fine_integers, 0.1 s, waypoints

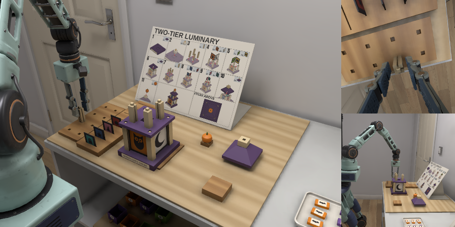R 454 322 877, 0 0 -100, -100 0 0, 34. Base. Camera -156 -507 1447, 69 50 -53, 57 -82 -3
45439,32216,87731,22211,-22177,-20,3444,0,0,0

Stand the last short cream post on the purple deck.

45454,32216,87808,22289,-22177,-57,844,-16,-1,-1
